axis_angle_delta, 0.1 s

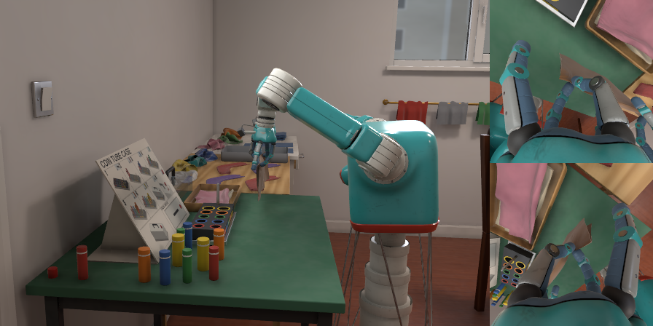R 477 -159 183, 11 2 -99, -99 8 -11, 0, tips 0 -1 122, 75 0 122, 0 12 122, -75 0 122. L 435 28 182, 10 0 -100, 99 -8 10, 0, tips 0 9 122, 75 0 122, 0 -4 122, -75 0 122. Base. Camera 84 1556 481, 25 -95 -19, -97 -26 1

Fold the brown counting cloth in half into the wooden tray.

right position: 2.4 -2.6 0.2; rotation: 0.09 -1.00 -0.01 3.2; thumb: 0.0 1.9 -1.5; index: 0.0 0.0 0.0; middle: 0.0 -2.7 -2.0; ring: 0.0 0.0 0.0
left position: 2.5 -2.5 0.2; rotation: -0.06 -1.00 -0.01 3.4; thumb: 0.0 -2.1 -1.5; index: 0.0 0.0 0.0; middle: 0.0 2.8 -2.4; ring: 0.0 0.0 0.0
base: 0.0 0.0 0.0
